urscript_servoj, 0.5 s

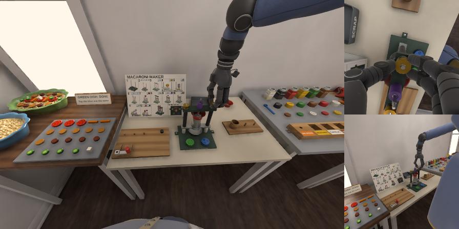R joints 136 32 -121 120 -67 30 -27, 641 -136 238, 0 1 -100, -93 -36 0, 19, tips 0 -22 176, 15 21 178, -15 20 177. Torso joints 545. Head 8 42. Camera 138 7 587, 74 11 -67, 14 -99 0
servoj([2.3672, 0.5577, -2.1128, 2.0922, -1.1700, 0.5282, -0.4753])
rq_move(223)
set_thumb([0.000, -0.022, 0.176])
set_index([0.015, 0.021, 0.178])
set_middle([-0.015, 0.020, 0.177])
set_torso([0.545])
set_head([0.1386, 0.7300])

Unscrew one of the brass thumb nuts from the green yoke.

servoj([2.4215, 0.5310, -2.1860, 2.1030, -1.0912, 0.5438, -1.4452])
rq_move(247)
set_thumb([0.000, -0.012, 0.172])
set_index([0.015, 0.013, 0.176])
set_middle([-0.015, 0.014, 0.175])
